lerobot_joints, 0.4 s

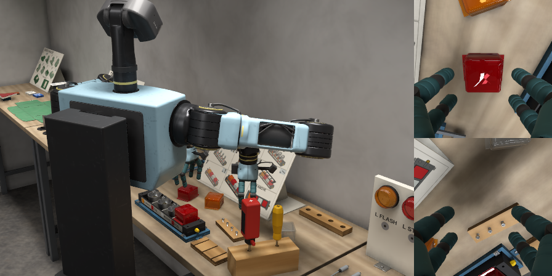R joints 76 59 -97 120 -106 77 40, 387 -203 966, 0 0 -100, -91 -41 0, 66, tips 19 -41 131, 19 41 131, -19 41 131, -19 -41 131. L joints 88 23 -115 83 -89 65 -126, 494 92 935, 0 0 -100, -99 11 0, 66, tips 19 41 130, 19 -42 131, -19 -41 131, -19 41 131. Torso joints 819. Base. Camera -893 -786 1666, 82 47 -33, 49 -87 -1
{"right_j1.pos": 75.9, "right_j2.pos": 58.7, "right_j3.pos": -97.3, "right_j4.pos": 120.4, "right_j5.pos": -106.5, "right_j6.pos": 77.2, "right_j7.pos": 40.0, "right_grip.pos": 59, "right_thumb_x.pos": 18.7, "right_thumb_y.pos": -41.0, "right_thumb_z.pos": 130.8, "right_index_x.pos": 18.6, "right_index_y.pos": 41.2, "right_index_z.pos": 131.2, "right_middle_x.pos": -18.6, "right_middle_y.pos": 41.0, "right_middle_z.pos": 131.1, "right_ring_x.pos": -18.6, "right_ring_y.pos": -41.3, "right_ring_z.pos": 130.9, "left_j1.pos": 88.0, "left_j2.pos": 22.7, "left_j3.pos": -114.6, "left_j4.pos": 83.2, "left_j5.pos": -88.8, "left_j6.pos": 64.7, "left_j7.pos": -125.7, "left_grip.pos": 59, "left_thumb_x.pos": 19.1, "left_thumb_y.pos": 40.9, "left_thumb_z.pos": 130.4, "left_index_x.pos": 18.6, "left_index_y.pos": -41.5, "left_index_z.pos": 130.7, "left_middle_x.pos": -18.6, "left_middle_y.pos": -41.2, "left_middle_z.pos": 130.6, "left_ring_x.pos": -18.6, "left_ring_y.pos": 41.4, "left_ring_z.pos": 130.8, "t1.pos": 818.5, "forward.pos": 0.0, "left.pos": 0.0, "turn_left.pos": 0.0}

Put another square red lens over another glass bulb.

{"right_j1.pos": 75.9, "right_j2.pos": 58.7, "right_j3.pos": -97.3, "right_j4.pos": 120.4, "right_j5.pos": -106.5, "right_j6.pos": 77.2, "right_j7.pos": 40.0, "right_grip.pos": 59, "right_thumb_x.pos": 18.7, "right_thumb_y.pos": -40.8, "right_thumb_z.pos": 130.8, "right_index_x.pos": 18.6, "right_index_y.pos": 41.5, "right_index_z.pos": 131.2, "right_middle_x.pos": -18.6, "right_middle_y.pos": 41.3, "right_middle_z.pos": 131.1, "right_ring_x.pos": -18.6, "right_ring_y.pos": -42.5, "right_ring_z.pos": 130.9, "left_j1.pos": 82.9, "left_j2.pos": 20.2, "left_j3.pos": -116.0, "left_j4.pos": 77.9, "left_j5.pos": -91.1, "left_j6.pos": 60.9, "left_j7.pos": -126.3, "left_grip.pos": 48, "left_thumb_x.pos": 19.1, "left_thumb_y.pos": 34.9, "left_thumb_z.pos": 130.4, "left_index_x.pos": 18.6, "left_index_y.pos": -32.5, "left_index_z.pos": 130.6, "left_middle_x.pos": -18.6, "left_middle_y.pos": -35.2, "left_middle_z.pos": 130.6, "left_ring_x.pos": -18.6, "left_ring_y.pos": 32.9, "left_ring_z.pos": 130.8, "t1.pos": 818.5, "forward.pos": -0.1, "left.pos": 0.1, "turn_left.pos": 0.0}
